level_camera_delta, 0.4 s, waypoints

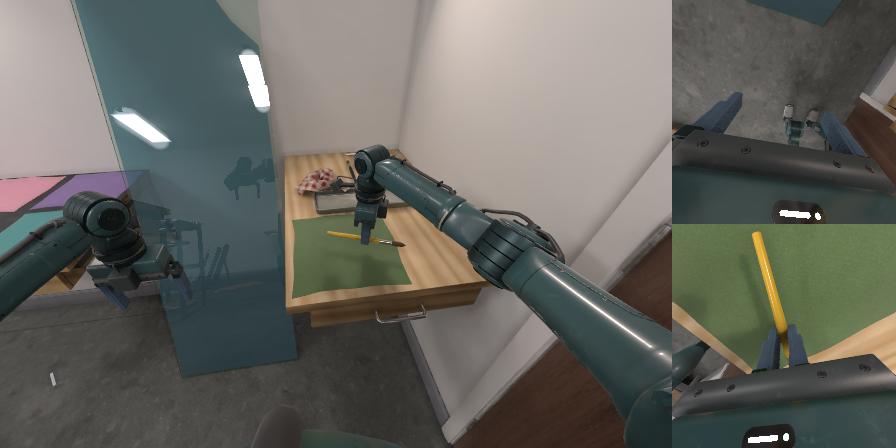R 77 444 514, 0 100 -1, 25 0 97, 13. L -363 443 325, 0 100 0, 98 0 17, 110. Base. Head -10 38. Camera 1314, 0 62 79, 100 0 0

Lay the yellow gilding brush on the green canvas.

R468505495500468501497 B500500500
